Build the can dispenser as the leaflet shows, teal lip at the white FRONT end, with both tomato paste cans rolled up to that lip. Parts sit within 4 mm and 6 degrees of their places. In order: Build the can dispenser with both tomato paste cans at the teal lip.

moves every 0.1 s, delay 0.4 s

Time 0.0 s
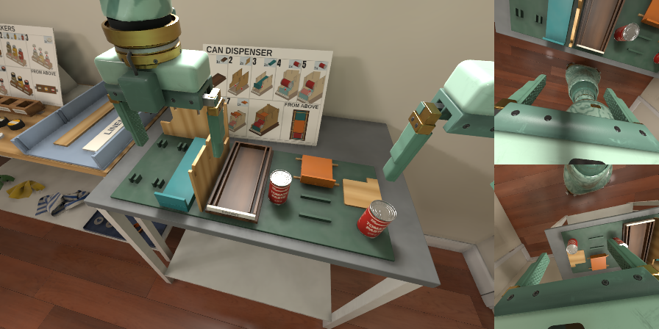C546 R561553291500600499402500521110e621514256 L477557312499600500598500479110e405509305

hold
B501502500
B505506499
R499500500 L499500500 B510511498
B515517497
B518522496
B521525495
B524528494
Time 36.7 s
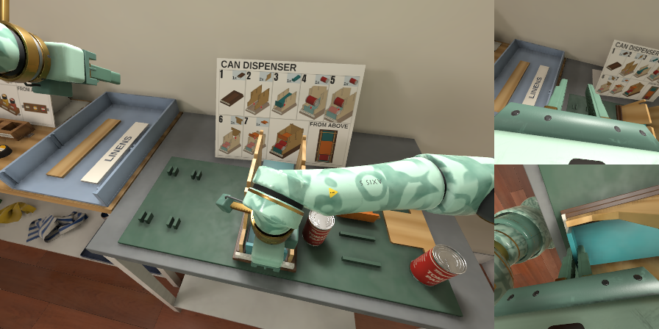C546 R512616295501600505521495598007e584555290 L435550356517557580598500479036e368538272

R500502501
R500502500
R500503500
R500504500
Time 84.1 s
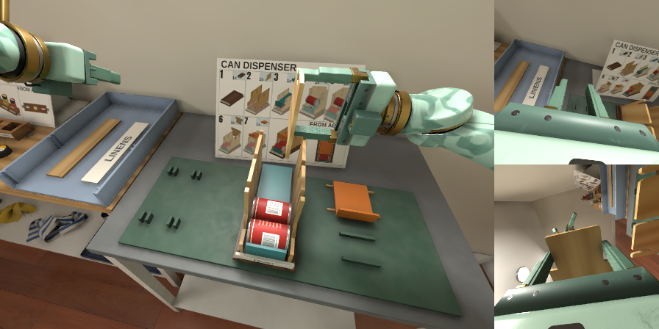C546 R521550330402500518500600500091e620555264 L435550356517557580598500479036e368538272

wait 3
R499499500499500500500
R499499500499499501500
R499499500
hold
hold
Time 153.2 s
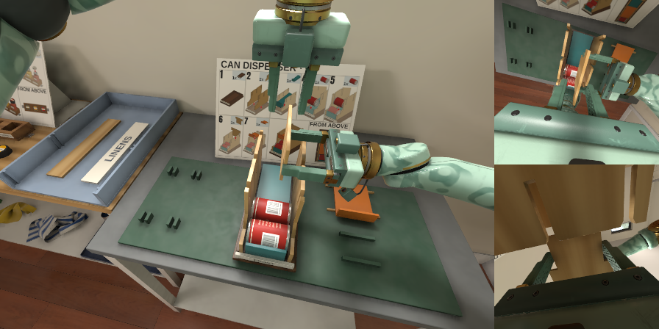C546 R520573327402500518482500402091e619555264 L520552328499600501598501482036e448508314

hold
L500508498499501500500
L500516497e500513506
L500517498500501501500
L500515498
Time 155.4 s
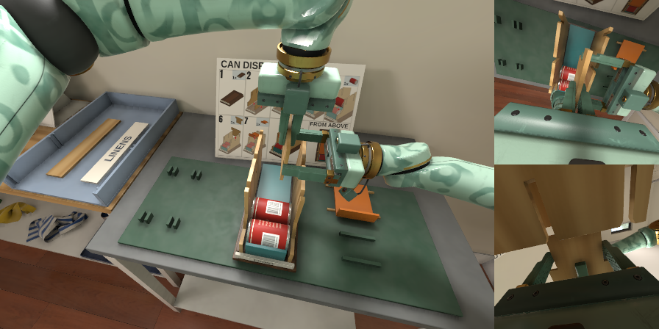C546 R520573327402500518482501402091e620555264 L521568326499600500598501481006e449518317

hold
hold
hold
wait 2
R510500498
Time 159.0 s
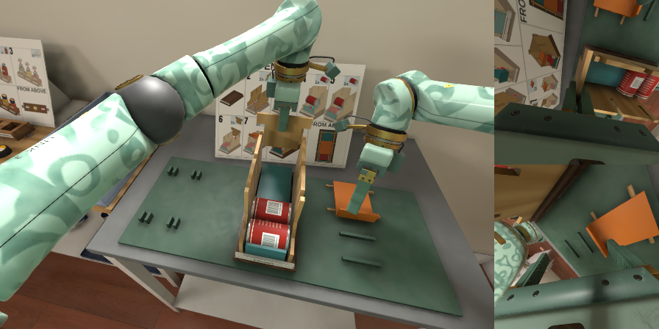C546 R563603317486593466552536577110e608533277 L525584359500600500479500402005e468543316

R506504501508492499500
R503502500
R501501500501499500500
hold
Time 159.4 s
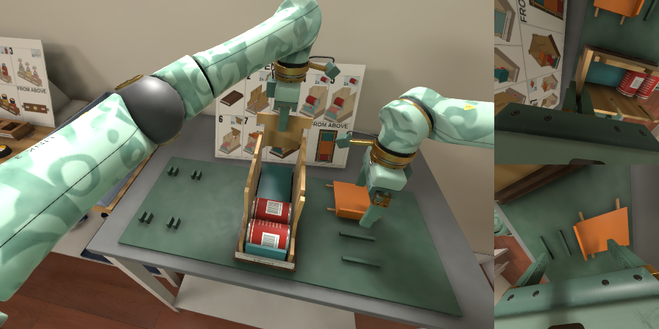C546 R569608319499600492528508596110e615532271 L525584359500600500479500402005e468543316

R500499499
hold
hold
hold
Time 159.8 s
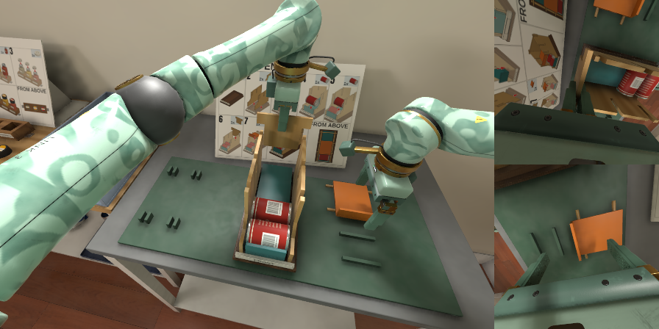C546 R570609319500600500521500598110e617533268 L525584359500600500479500402005e468543316

L500500498
L500500496500501500500
L499500494
L499500494501500501500
L499500494
L500500494
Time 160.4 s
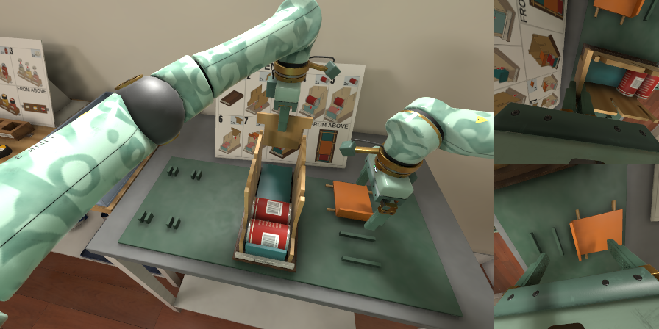C546 R570609319500600500521500598110e617533268 L526585359500600500479500402005e468543316

L499500495
L498500495
L498499495
L499499494
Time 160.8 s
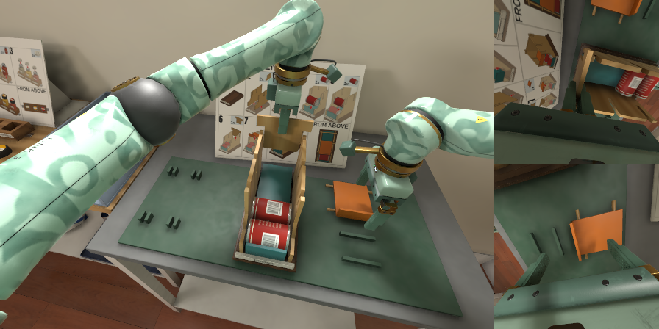C546 R570609319500600500521500598110e617533268 L525585357499600501479501402005e466544317

L500499494
L499499494
L499499495
L498500495
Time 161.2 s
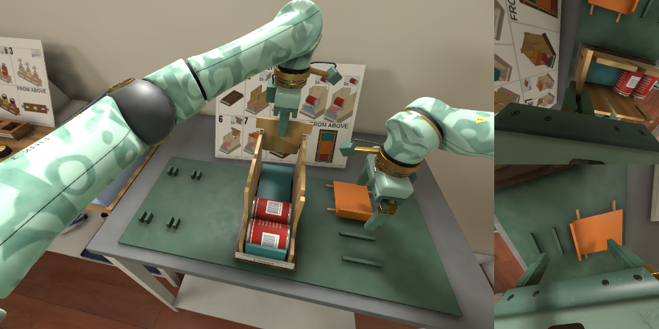C546 R570609319500600500521500598110e617533268 L525585355499600501479501402005e464545318

L499501496
L500503497
L500504499
L500505499
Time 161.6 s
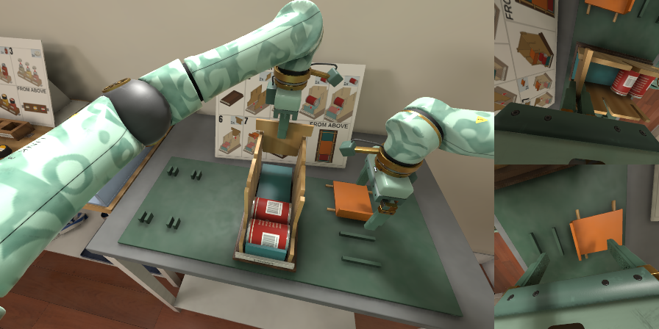C546 R570609319500600500521500598110e617533268 L524585353499600501479501402005e462545318

L500505500
L499505500
L499505500
L500505499e501508499
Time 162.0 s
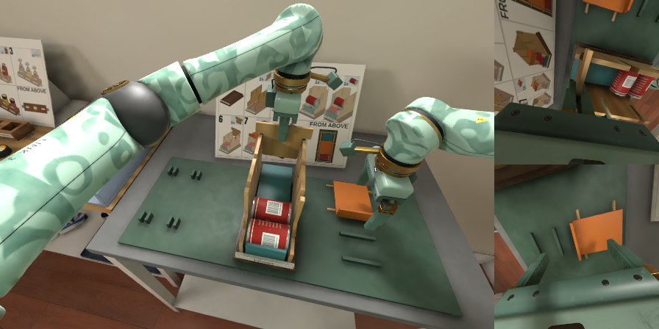C546 R570609319500600500521500598110e617533268 L524586352499600501479501402005e462546318

L500505499
L500505499
L500505499
L500505499
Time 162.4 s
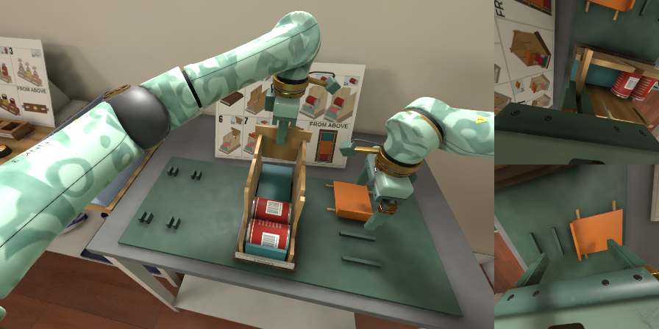C546 R570609319500600500521500598110e617533268 L524589352499600501479501402005e461548318

L500506499
L499505500
L499505500
L499505499
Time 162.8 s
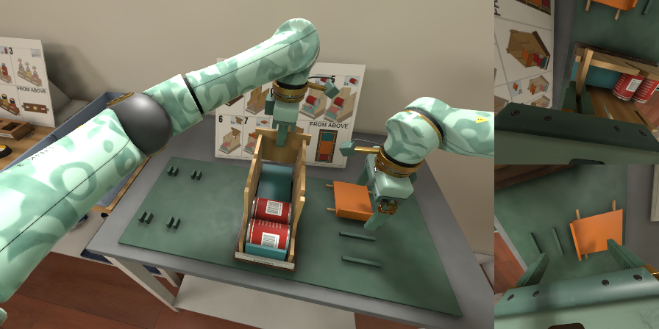C546 R570609319500600500521500598110e617533268 L524591352499600501479501402005e462550318

L500504499
L500499499500500500500
hold
hold
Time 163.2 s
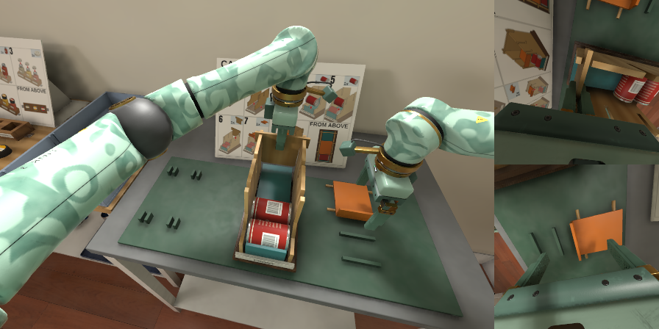C546 R570609319500600500521500598110e617533268 L524594352499600501479501402005e462552318

hold
hold
hold
L500500500500500500512
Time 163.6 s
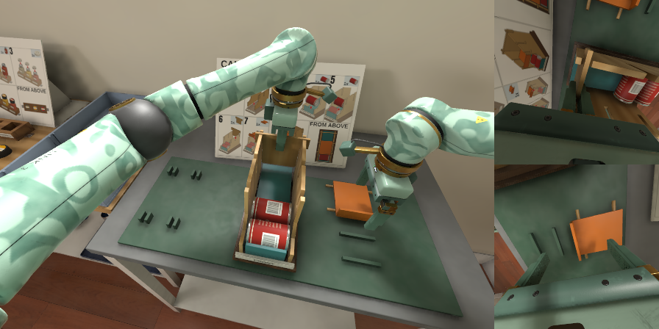C546 R570609319500600500521500598110e617533268 L524594352500600501479501402005e461552318

hold
L499499499
hold
hold
hold
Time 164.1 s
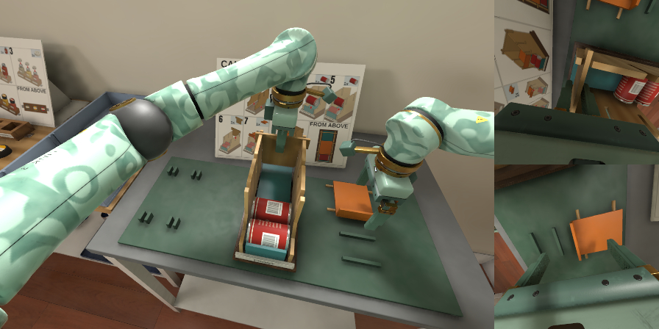C546 R570609319500600500521500598110e617533268 L524594352500600501479501402017e461552318

R500499499500500500460 L500489499
R500499499500500500460 L500476499
R500499500500500500460 L499462499
R500501500500500500460 L496456500
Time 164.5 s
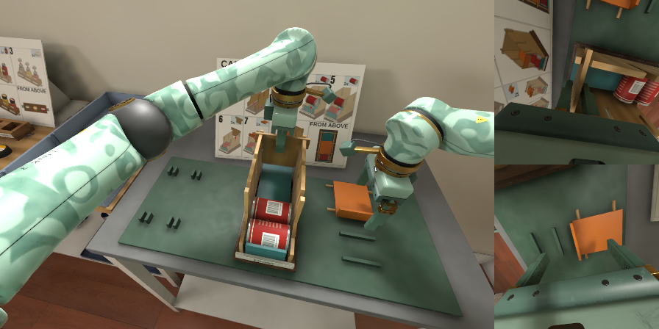C546 R570609319500600500521500598110e617533268 L524594352500600501479501402017e461552318

R500509499 L483460503
R501516498 L468469506
R500517498 L454477509
R500515499501501500500 L447480510
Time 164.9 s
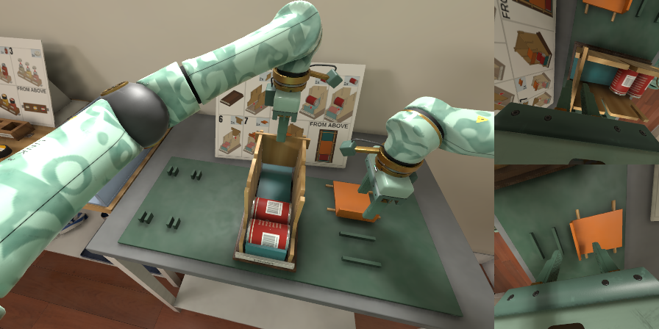C546 R571609319500600500521500598045e617533268 L524583352500600501479501402017e461546318

R500516499 L450484509
R500517499 L459487507
R500516499 L471491505
R500513499 L481493503
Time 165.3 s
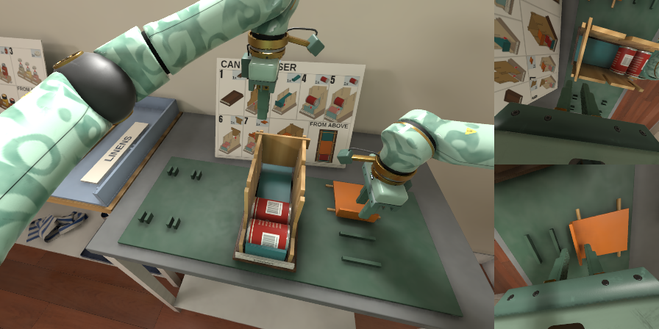C546 R571615318500600500521501598030e617536269 L509570355500600501479501402017e451537320

R500507499 L490497501
L496499500500500500500
hold
R500499500
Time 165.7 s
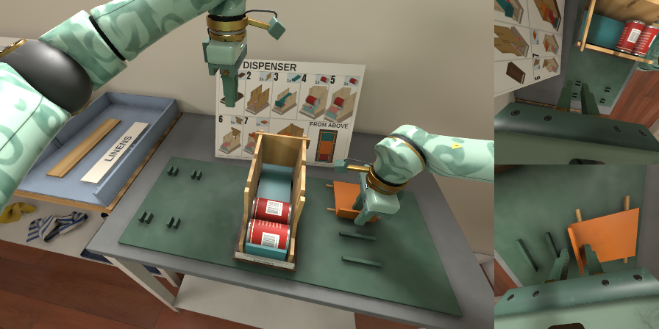C546 R571622318500600500522500598030e617540269 L494565358500600501479501402017e437534321

hold
hold
R500499499500500500470
hold
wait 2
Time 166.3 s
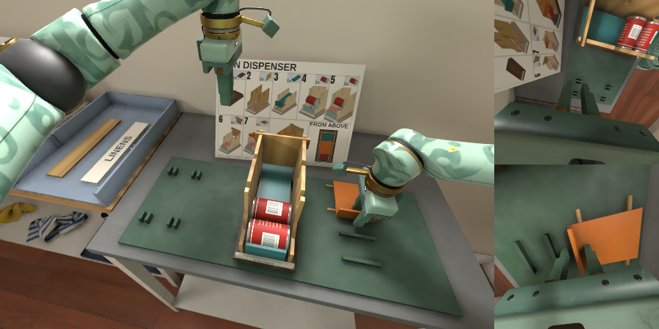C546 R571623318500600500522500598030e617541269 L493565359500600501479501402017e435533321

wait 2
R500489500
R499477500
R494463498
R489452497
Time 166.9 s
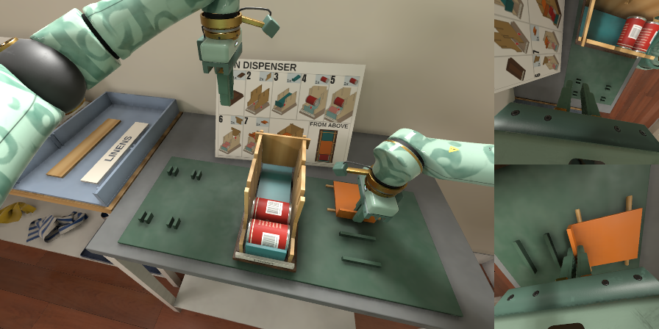C546 R571623318499600500522500598005e617541269 L493565359500600501479501402017e435533321

R484444496499499500500
R480442495
R478441495498500500500
R477440495
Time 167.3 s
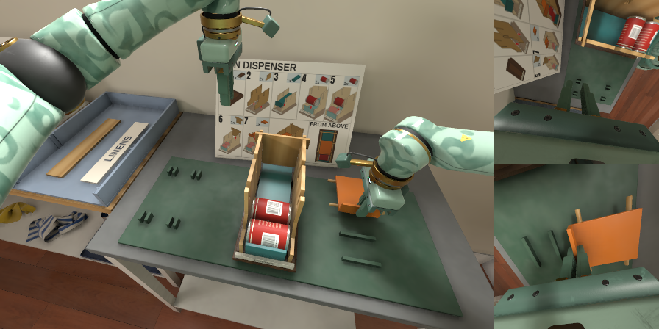C546 R570615318499600500522500598005e617536269 L493565359500600501479501402017e435533321

R475442494498500500500
R471443493
R467446492498499500500
R463450492
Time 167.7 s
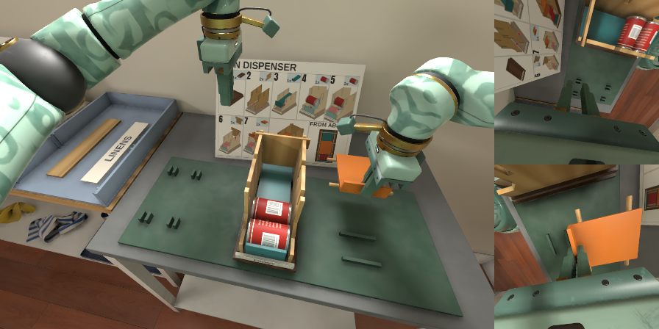C546 R563591317499600499521501598005e615524269 L493565359499600501479501402017e435533321

R458458490498500500500
R454467489498500501500
R452486489498500501500
R453505490498500501500
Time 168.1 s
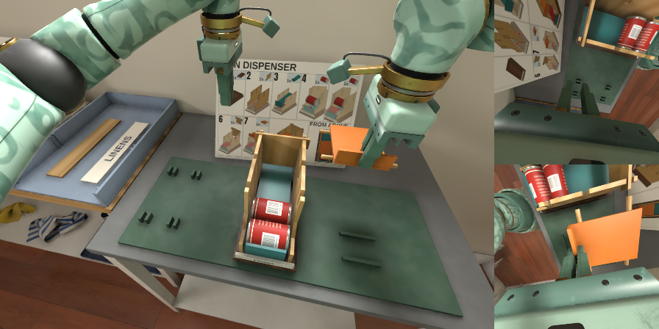C546 R551567315500600497521503598005e607511271 L493565359499600501479501402017e435533321

R457524491498500501500
R463537492
R473540494499500501500
R484535496
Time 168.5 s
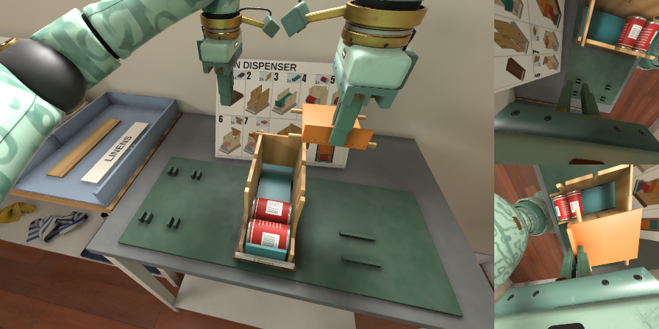C546 R532554311499600494521506598005e594503276 L493565359499600501479501402017e435533321

R493527498
R498518499
R500509499
hold
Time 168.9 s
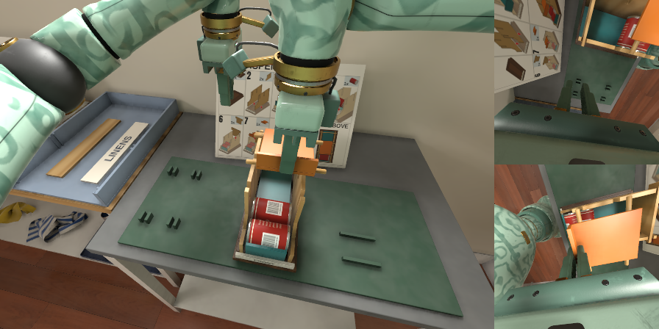C546 R517567308499600492521508597005e584509284 L493565359500600501479501402017e435533321

hold
hold
hold
R500500500
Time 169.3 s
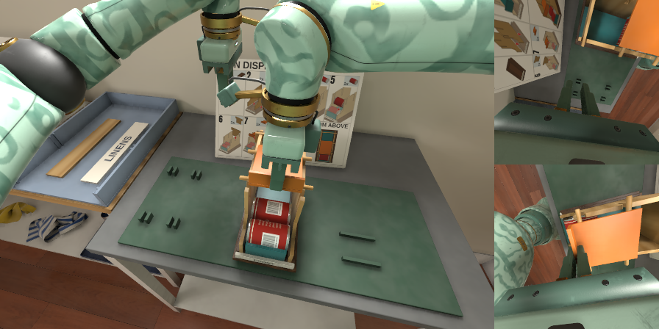C546 R515575308498600491521509597005e583514286 L493565359500600501479501402017e435533321

R500502501
R501503502
R501503503500501500500
R501503502
R500504500
R500505499
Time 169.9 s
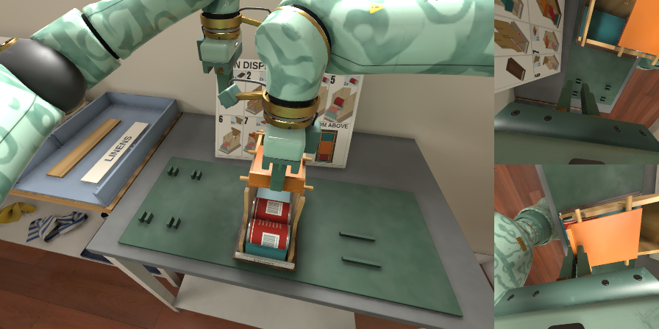C546 R515576308498600491521509597005e583515287 L493565359500600501479501402017e435533321

R500505499
R500505500
R500505500
R500505499
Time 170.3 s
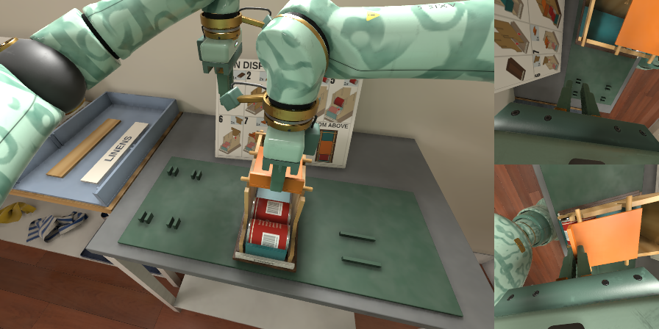C546 R515578309498600491522509597005e583516287 L493565359500600501479501402017e435533321

R500505499
R500505499
R500505500
R500505500
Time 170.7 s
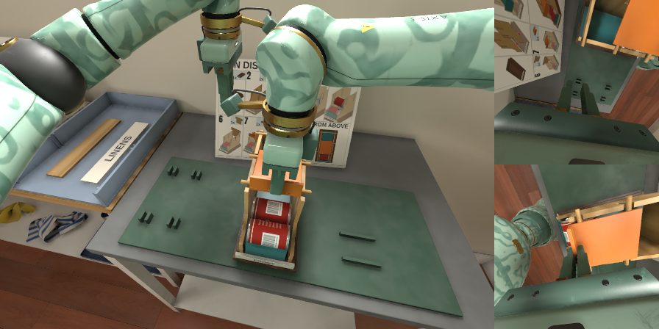C546 R515580309498600491522509597005e583517287 L493565359500600501479501402017e435533321

R500505500
R500505499
R500506499
R500506500
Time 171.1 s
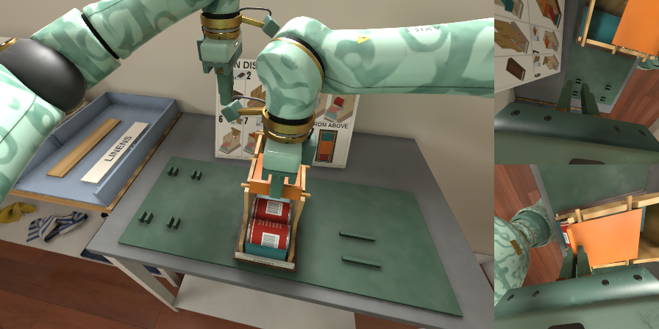C546 R515583309498600491521509597005e583519288 L493565359500600501479501402017e435533321

R500505500
R500505499
R500505499
R500505500
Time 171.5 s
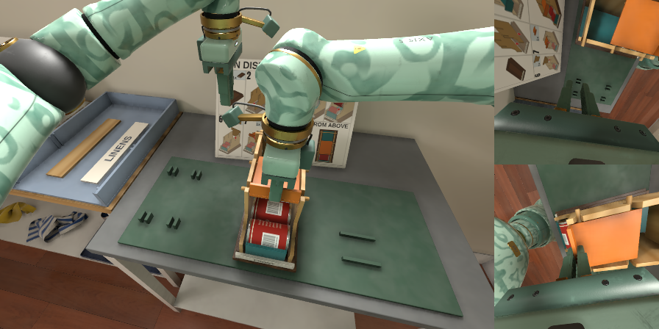C546 R515585309498600491522509597005e583520288 L493565359500600501479501402017e435533321

R500505500
R500505499
R500505499
R500505500
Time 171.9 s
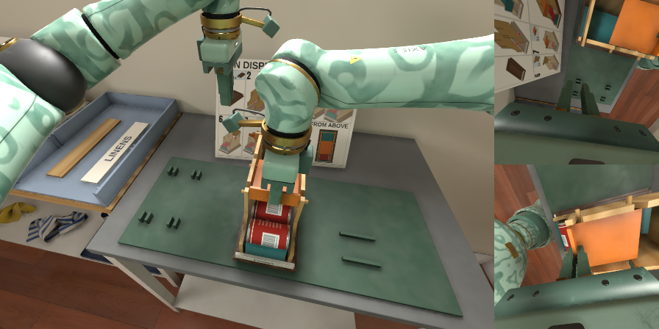C546 R515588309498600491522509597005e583522289 L493565359500600501479501402017e435533321

R500505500
R500505499
R500505499
R500504500
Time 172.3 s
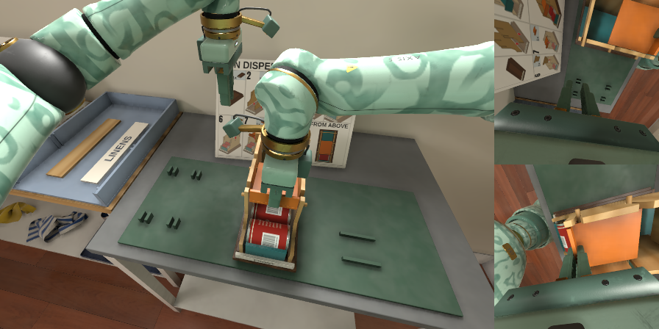C546 R515590309498600491522509597005e583523289 L493565359500600501479501402017e435533321

R500499499
hold
R500499500
hold
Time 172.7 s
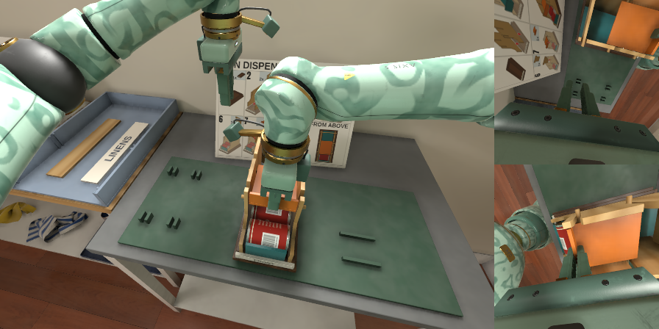C546 R515592309498600492522509597005e583524289 L493565359500600501479501402017e435533321

hold
hold
R500500500500500500519
hold
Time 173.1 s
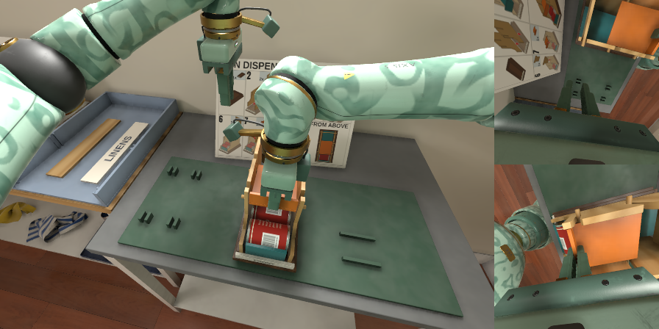C546 R515592309498600491522509597005e583524289 L493565359500600501479501402017e435533321

hold
hold
hold
hold
R500490500500500500536
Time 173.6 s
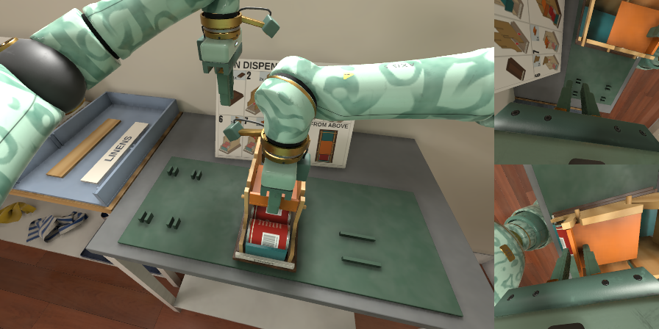C546 R515592309498600491522509597024e583524289 L493565359500600501479501402017e435533321

R500480501
R500467502
R501458502
R505455500
R510458495
R520465488
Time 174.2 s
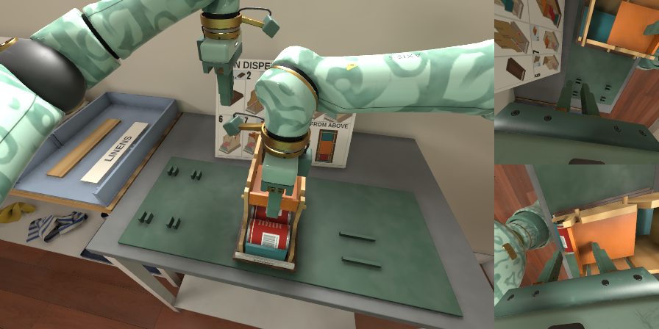C546 R515588309498600491522509597060e583522289 L493565359500600501479501402017e435533321

R528471482500499500500
R528477480
R524483483
R517488487
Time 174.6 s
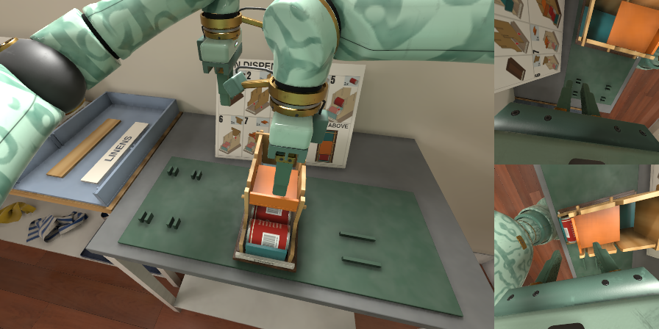C546 R518570309498600491522509597060e585512285 L493565359500600501479501402017e435533321

R511492491
R505496496
hold
hold
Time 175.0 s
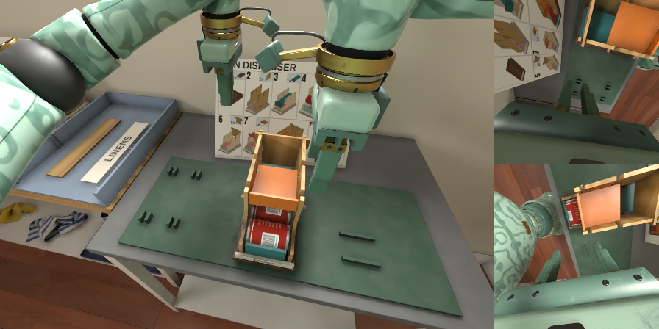C546 R528560302498600492521508597060e595506277 L493565359500600501479501402017e435533321

hold
hold
hold
hold
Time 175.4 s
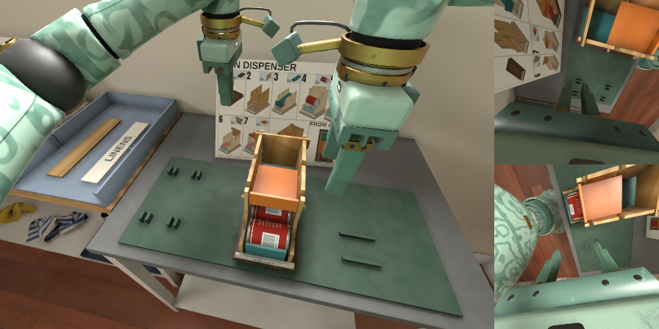C546 R531558300498600491521509597060e598505275 L493565359500600501479501402017e435533321

hold
hold
hold
hold
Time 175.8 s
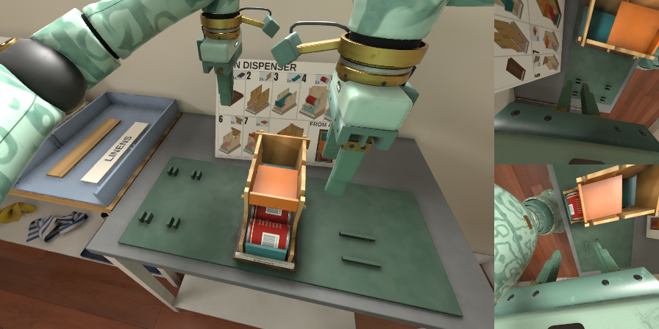C546 R531558300498600491521509597060e598505275 L493565359500600501479501402017e435533321

hold
hold
hold
hold
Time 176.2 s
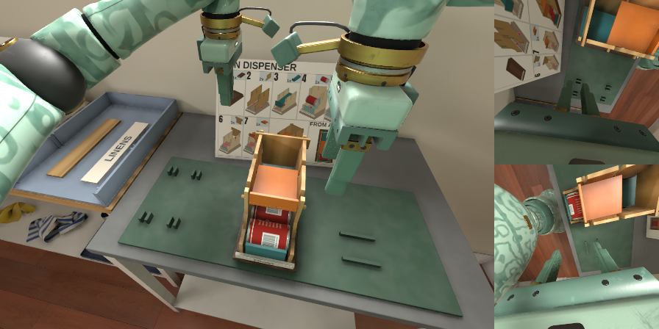C546 R531558300498600491521509597060e598505275 L493565359500600501479501402017e435533321

done
